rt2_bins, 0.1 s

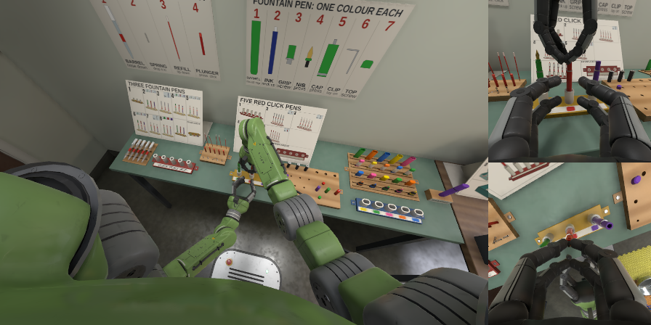R 509 78 116, 1 0 -100, -38 -92 0, 1, tips 19 -9 147, 18 8 147, -18 6 146, -18 -6 146. L 456 80 64, 99 -15 -2, -15 -99 0, 25, tips 18 20 147, 18 -21 146, -18 -20 146, -18 21 147. Base. Camera 98 16 840, 51 11 -85, 22 -98 0

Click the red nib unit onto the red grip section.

0 128 128 126 128 128 128 255 128 128 128 128 128 128 128 128 128 128 128 128 128 128 128 128 128 128 205 128 128 128 128 128 128 128 128 128 128 128 128 128 128 128
